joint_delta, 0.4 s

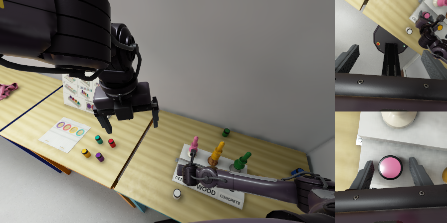R joints 18 42 -73 98 -5 -63 98, 398 -167 866, 42 -14 -90, -31 -95 0, 61. L joints 162 12 -131 119 -36 52 -164, 374 40 1336, 0 0 -100, 0 -100 0, 110. Torso joints 942. Base. Camera 132 -14 1651, 65 -11 -75, -16 -99 0

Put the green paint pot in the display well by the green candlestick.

R450530602609418433513500 L500500500501500500500500 B500500500
